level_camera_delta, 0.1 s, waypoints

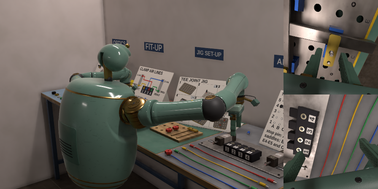R 398 535 1425, 0 100 -1, -44 -1 -90, 110. L -121 595 2050, 0 100 0, -82 0 -58, 35. Base. Camera 707, -1 25 97, 100 4 0

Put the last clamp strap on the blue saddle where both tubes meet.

R500500500 L518490491501501500500 B500500500
